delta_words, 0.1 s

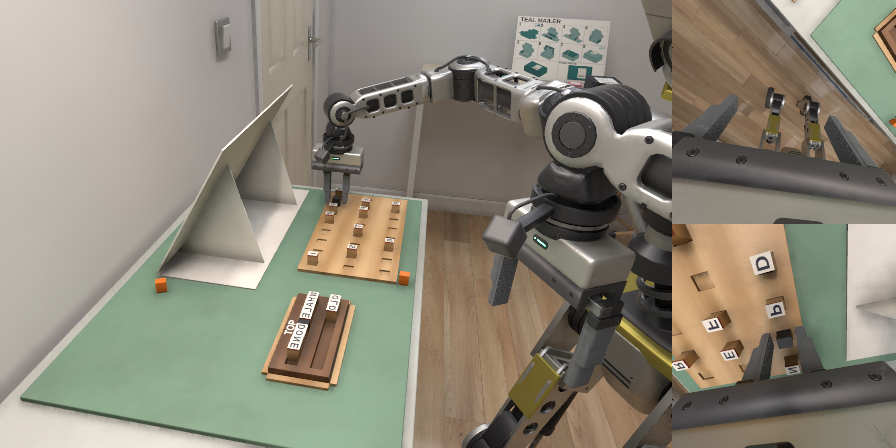R 19 531 1063, 0 100 0, -98 0 19, 29. L 209 332 385, 0 100 0, -33 0 95, 110. Base. Camera 570, 2 49 87, 100 -3 0

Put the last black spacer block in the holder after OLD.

R close 29 L right 0 B500500500
